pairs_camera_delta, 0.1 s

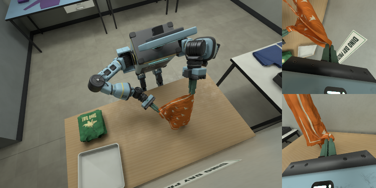R 128 123 962, 75 63 -19, -65 68 -33, 2. L 259 -12 659, 4 95 32, 34 29 -90, 3. Base. Camera 1131, -7 -49 -87

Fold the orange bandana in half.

R: position x=-10 y=-6 z=+0 rotation rx=+0.2 ry=-5.9 rz=-6.5 grip=-2 | L: position x=+1 y=-4 z=+2 rotation rx=+0.3 ry=+1.0 rz=+0.3 grip=+2
